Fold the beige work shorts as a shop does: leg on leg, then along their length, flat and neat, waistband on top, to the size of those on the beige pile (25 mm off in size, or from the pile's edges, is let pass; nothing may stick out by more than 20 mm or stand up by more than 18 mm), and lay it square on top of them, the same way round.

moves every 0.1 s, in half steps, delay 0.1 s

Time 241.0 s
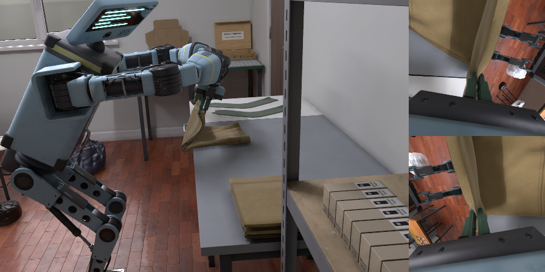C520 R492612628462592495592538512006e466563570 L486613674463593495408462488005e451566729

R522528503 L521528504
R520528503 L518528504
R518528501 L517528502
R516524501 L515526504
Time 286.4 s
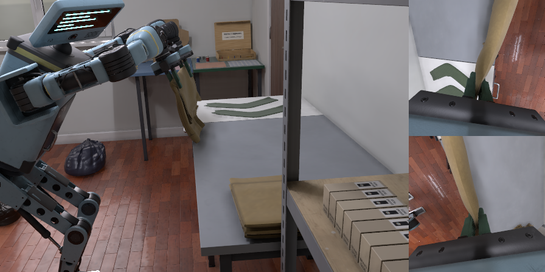C520 R471584632536593494592464484008e430545563 L480584686536593494408536516008e407547744

R454476532503516518500 L485476526505516516500
R456480531504516515500 L485478526505516516500
R457484533504516515500e493482530 L485484524505516514500
R459488531504516512500e488468527 L487488522504516512500
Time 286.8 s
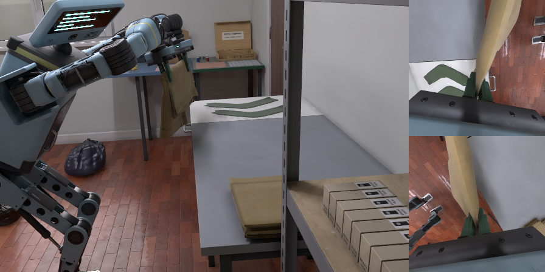C520 R461578640523597493593476472008e429542571 L477578692523597493407524528008e407544743

R457488530503518510500 L487488522504516512500
R457490530503516510500 L486490521506516511500
R457494530506516511500 L486492521504516509500
R459494529504516509500 L485492519504516509500
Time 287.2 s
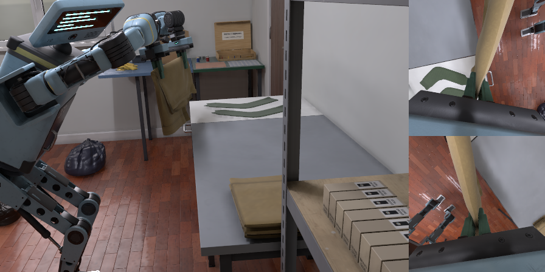C520 R452576647514599494591485460008e427537577 L474576697514599494409515540008e406543743

R457494530503514508500 L485492516504516509500
R459492529503514508500 L485494516505514506500
R461494527503514508500 L485494516505514506500
R462496526505514506500 L485494516505514506500
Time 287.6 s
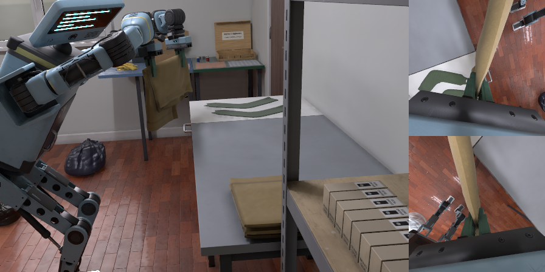C520 R443575653507600496586491450008e427537582 L470575700507600496414508550008e406543744

R462496526504514505500e492490516 L486496515504514505500
R464496525504514505500 L485498514504514505500
R465496524504512505500 L485498514504512505500
R467498523502510506500 L487496512502512503500
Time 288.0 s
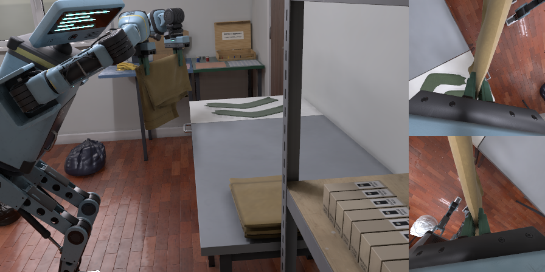C520 R435574659503600498580496441008e425535586 L467574703503600498419503559008e405543745

R470500520501510504500 L488498511504512502500
R472500519501510502500 L490498510503510500500
R472500516501508502500 L490498507501508502500
R477498513501508502500 L490498507501508502500
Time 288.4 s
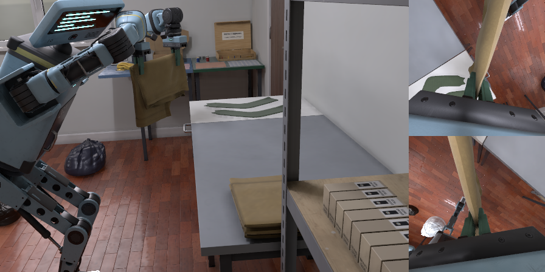C520 R429573664501600499576499435008e424535590 L464573705501600499424501566008e404543747

R486500508e502508509 L495500506
Re502508503
Le497494500
hold
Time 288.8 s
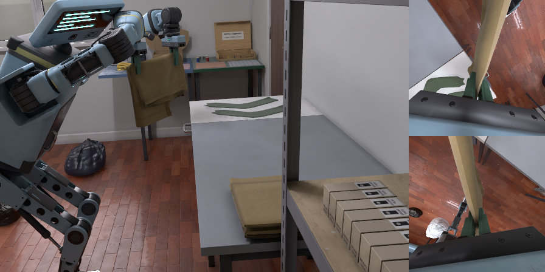C520 R426573667501600500573500432008e424535592 L463573706500600500427500568008e403543748

hold
hold
hold
hold
